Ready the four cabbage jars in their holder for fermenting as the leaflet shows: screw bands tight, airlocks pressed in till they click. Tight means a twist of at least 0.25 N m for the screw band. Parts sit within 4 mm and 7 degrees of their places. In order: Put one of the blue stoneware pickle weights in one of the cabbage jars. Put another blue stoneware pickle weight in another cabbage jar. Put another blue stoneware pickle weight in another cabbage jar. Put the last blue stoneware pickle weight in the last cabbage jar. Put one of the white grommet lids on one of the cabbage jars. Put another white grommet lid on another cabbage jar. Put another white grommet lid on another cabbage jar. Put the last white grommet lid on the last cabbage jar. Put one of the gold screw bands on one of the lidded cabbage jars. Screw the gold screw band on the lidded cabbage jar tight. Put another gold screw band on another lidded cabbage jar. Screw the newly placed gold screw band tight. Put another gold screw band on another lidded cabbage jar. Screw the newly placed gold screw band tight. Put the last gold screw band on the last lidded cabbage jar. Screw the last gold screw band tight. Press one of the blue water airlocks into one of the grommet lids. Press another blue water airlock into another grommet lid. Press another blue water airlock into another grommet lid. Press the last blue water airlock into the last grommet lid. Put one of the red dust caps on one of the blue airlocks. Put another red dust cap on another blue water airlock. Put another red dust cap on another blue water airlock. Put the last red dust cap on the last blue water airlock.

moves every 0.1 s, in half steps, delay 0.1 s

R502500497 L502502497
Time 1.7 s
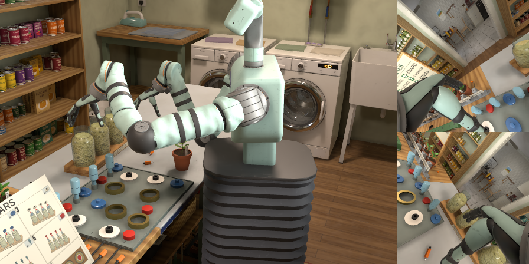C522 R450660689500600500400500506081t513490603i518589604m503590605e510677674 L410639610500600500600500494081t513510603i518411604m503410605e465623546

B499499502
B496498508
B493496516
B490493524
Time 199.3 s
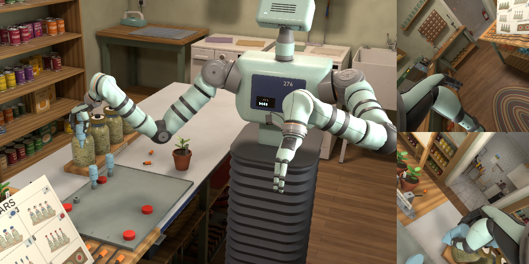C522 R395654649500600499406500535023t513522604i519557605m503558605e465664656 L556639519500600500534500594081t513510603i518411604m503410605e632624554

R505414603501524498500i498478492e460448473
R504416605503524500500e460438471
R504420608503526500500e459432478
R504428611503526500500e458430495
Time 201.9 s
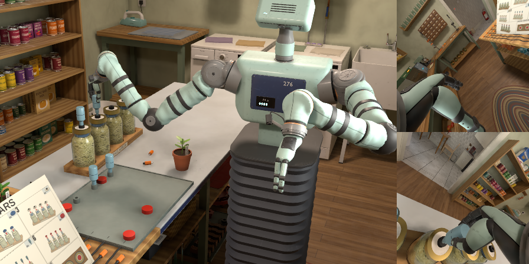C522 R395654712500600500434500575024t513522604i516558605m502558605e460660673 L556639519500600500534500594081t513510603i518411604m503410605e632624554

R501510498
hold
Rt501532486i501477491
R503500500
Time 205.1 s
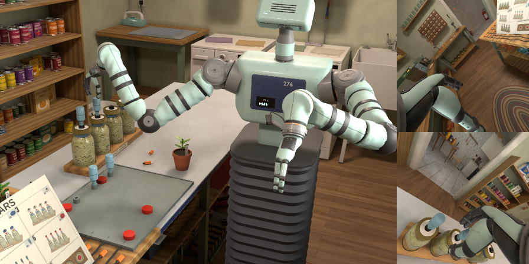C522 R399642681500600501424499565046t512510604i517568605m503569605e461656648 L556639519500600500534500594081t513510603i518411604m503410605e632624554

R515560387498484499500e555544462
R515570394498484499500e559546473
R514580399498486499500e559548483
R513588406497488500500
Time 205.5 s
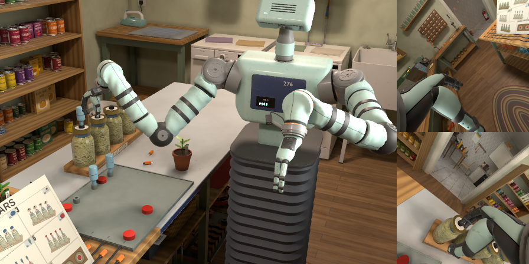C522 R402655658500600501417500556046t513510604i517569605m503569605e474666642 L556639519500600500534500594081t513510603i518411604m503410605e632624554

R513596416497488500500
R510602432497490500500
R508606448498492499500e545538533
R506594469e533530539
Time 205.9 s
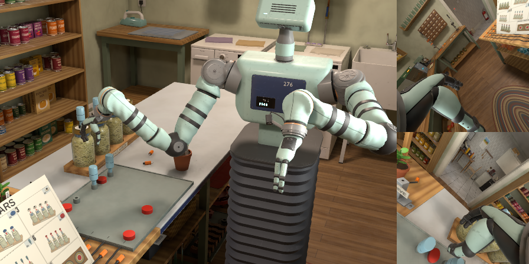C522 R404676641500600500413500550046t513510604i517569605m503569605e485675646 L556639519500600500534500594081t513510603i518411604m503410605e632624554

R504574488499498502500
R502542497
hold
hold
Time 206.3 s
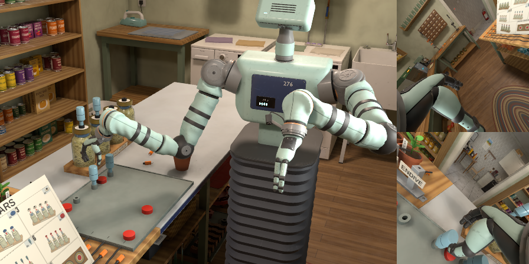C522 R405689638500600500412500548046t513510604i517569605m503569605e488678651 L556639519500600500534500594081t513510603i518411604m503410605e632624554

hold
R503520500
R503540500498500499500t500503500i500497500m500497500
R502542501t500509500i500492500m500491500
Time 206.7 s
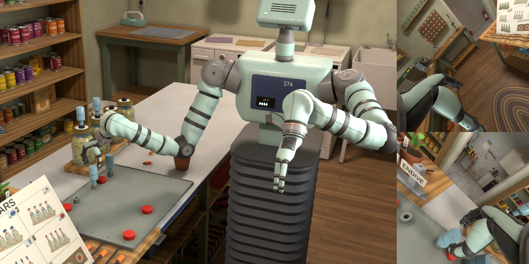C522 R405693638500600500412500548045t513510604i517568605m503569605e489679652 L556639519500600500534500594081t513510603i518411604m503410605e632624554

R502534501500500500500t500513500i500488500m500488500
R503522500i500488500m500488500
R503512500t500502500i500497500m500499500
Rt501513496i500491497m500497498
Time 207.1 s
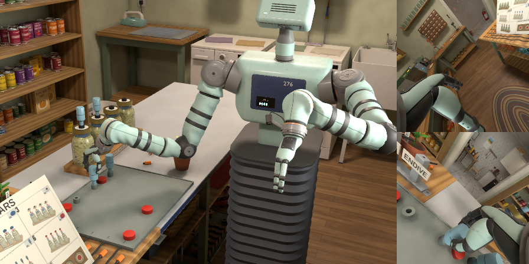C522 R405698638500600499412500548027t513519605i518559606m503558606e490680654 L556639519500600500534500594081t513510603i518411604m503410605e632624554

Rt503527490i500483494m500493496
Rt504534485i499478491m500489495
Rt504532486
R501496498t504533486i499476491m501487496
